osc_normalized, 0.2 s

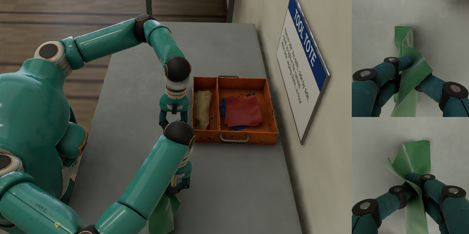R 470 -165 194, -8 2 -100, -100 -3 8, 0, tips 0 -1 144, 12 2 147, -12 1 146. L 462 64 200, -7 -4 -100, 100 2 -7, 0, tips 0 1 144, 12 -4 147, -12 -4 148. Base. Camera 500 -693 1022, -2 70 -71, 100 3 0

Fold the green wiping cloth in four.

[0.086, 0.004, -0.075, 0.000, 0.000, 0.000, 1.00, 0.000, 0.000, 0.000, 0.000, 0.000, 0.000, 0.000, 0.000, 0.000, 0.090, 0.003, -0.079, 0.013, 0.006, -0.001, 0.99, 0.000, 0.000, 0.000, 0.000, 0.000, 0.000, 0.000, 0.000, 0.000, 0.000, 0.000, 0.000]
